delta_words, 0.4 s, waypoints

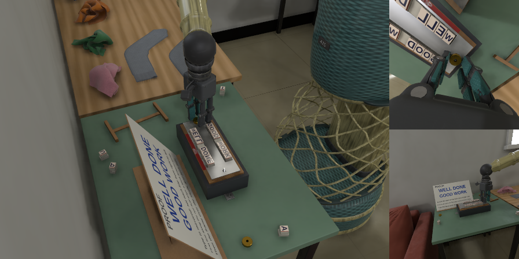R 0 734 806, 0 100 -1, -67 0 74, 29. Camera 822, -2 70 71, 100 2 0

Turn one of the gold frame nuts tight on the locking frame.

R left 8 up 1 away 3 ccw 44 open 1
